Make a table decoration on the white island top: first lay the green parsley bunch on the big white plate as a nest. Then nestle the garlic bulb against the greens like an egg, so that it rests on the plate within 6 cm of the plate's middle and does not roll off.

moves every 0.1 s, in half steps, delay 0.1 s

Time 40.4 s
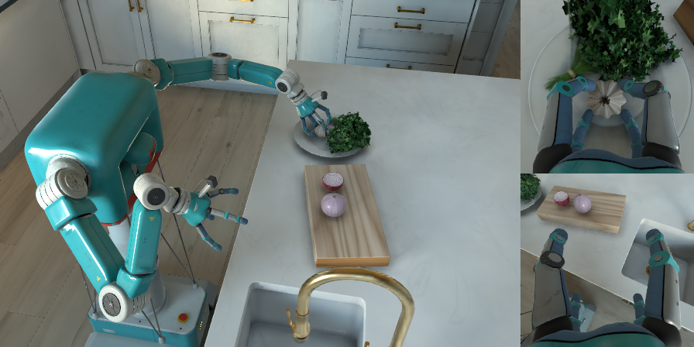C542 R477723455574565519474554420126t500427623i572500624m500573623r427500623e416751417 L553765607559577477525456414062t500535623i533500623m500459623r460500623e458729654

L480466507
L477452509t500504500i505500500m500499500r499500500
L475428510t500510500i511500500m500492500r491500500
L472410509498500501500i510500500
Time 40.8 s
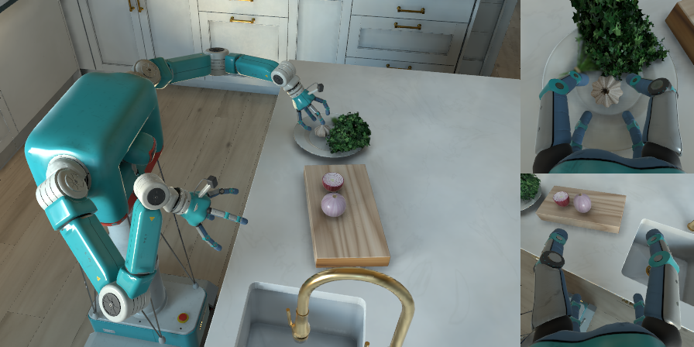C542 R477723455574565519474554420126t500427623i572500624m500573623r427500623e416751417 L549759608559577477525456414072t500542623i542500623m500456623r457500623e456726658

L472404509
L474406508
L479424508
L485444506
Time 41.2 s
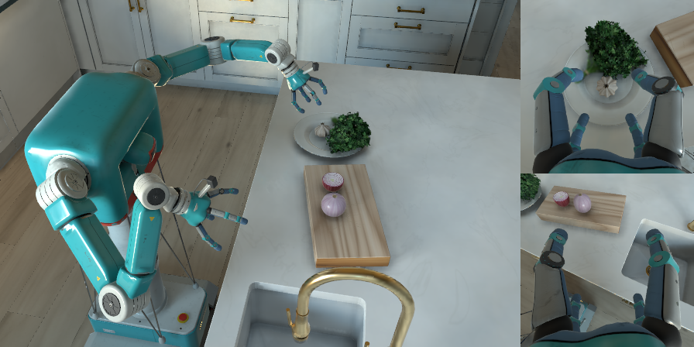C542 R477723455574565519474554420126t500427623i572500624m500573623r427500623e416751417 L543738610559577477525455414089t500551623i551500623m500449623r449500623e454716662

L492468503
hold
hold
hold
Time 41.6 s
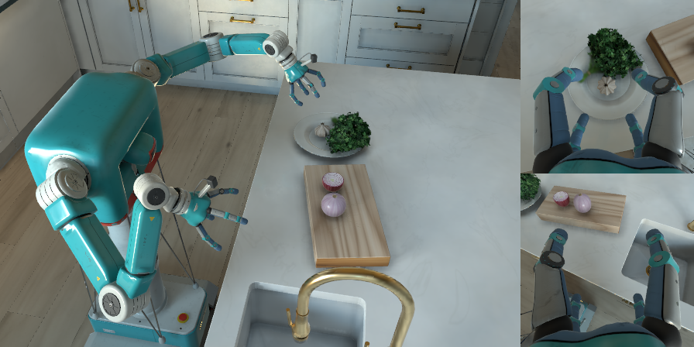C542 R477723455574565519473554420126t500427623i572500624m500573623r427500623e416751417 L542733611559578477525456414089t500551623i551500623m500449623r448500623e454713662

hold
hold
hold
hold
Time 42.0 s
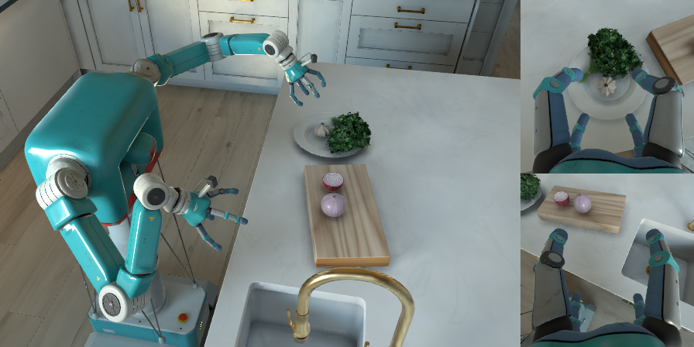C542 R477723455574565519474554420126t500427623i572500624m500573623r427500623e416751417 L542733611559578477525455414089t500551623i551500623m500449623r448500623e454713662

hold
L498496501
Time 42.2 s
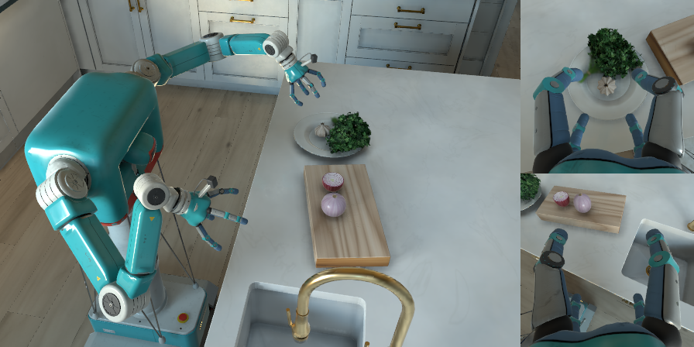C542 R477723455574565519474554420126t500427623i572500624m500573623r427500623e416751417 L542733611559578477525455414089t500551623i551500623m500449623r448500623e454713662

done
